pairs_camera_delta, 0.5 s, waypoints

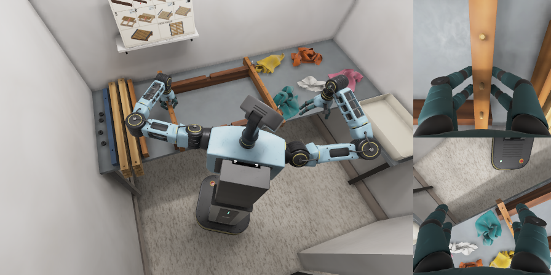R 569 -133 1137, -2 47 88, -98 -17 7, 112, tips 19 -66 131, 19 66 131, -19 66 131, -19 -66 131. L -233 -202 1346, -1 49 87, -95 27 -16, 23, tips 19 20 130, 19 -20 131, -19 -20 131, -19 20 131. Base. Camera 1245, 2 -47 -88

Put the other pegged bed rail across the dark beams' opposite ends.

R: position x=+0 y=+0 z=+0 rotation rx=+0.1 ry=+0.0 rz=+0.0 index index_x=+0 index_y=+0 index_z=+0 | L: position x=+0 y=+9 z=+17 rotation rx=-0.2 ry=+0.0 rz=+0.0 grip=-15 thumb thumb_x=+0 thumb_y=-22 thumb_z=-10 index index_x=+0 index_y=+35 index_z=-19 middle middle_x=+0 middle_y=+32 middle_z=-17 ring ring_x=+0 ring_y=-33 ring_z=-18 | base forward=+0 left=+0 turn_left=+0.0
